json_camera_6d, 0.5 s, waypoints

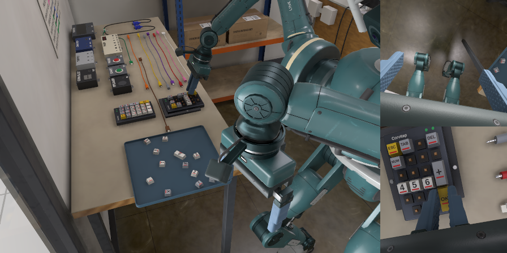R 1 -140 1144, -30 79 53, -29 -60 74, 14. L 99 118 506, 4 77 64, -53 -53 67, 110. Base. Camera 1465, -4 -77 -64
{"right": {"position": [0.001, -0.140, 1.144], "rotation": [-0.906, -0.069, -0.417, -0.295, -0.604, 0.741], "gripper": 0.014}, "left": {"position": [0.099, 0.118, 0.506], "rotation": [-0.849, 0.361, -0.385, -0.527, -0.529, 0.665], "gripper": 0.110}, "base": [0.000, 0.000, 0.000]}

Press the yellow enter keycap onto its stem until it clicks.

{"right": {"position": [0.001, -0.133, 1.150], "rotation": [-0.910, -0.064, -0.411, -0.293, -0.600, 0.744], "gripper": 0.009}, "left": {"position": [0.098, 0.118, 0.506], "rotation": [-0.849, 0.362, -0.384, -0.527, -0.528, 0.666], "gripper": 0.110}, "base": [0.000, 0.000, 0.000]}
